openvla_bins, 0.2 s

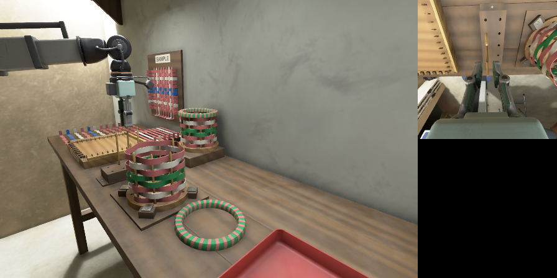R -276 -57 719, -1 96 28, 67 21 -71, 20. Base. Camera 327, 0 -96 -28

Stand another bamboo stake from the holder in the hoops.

128 137 131 128 128 128 53 128 128 128
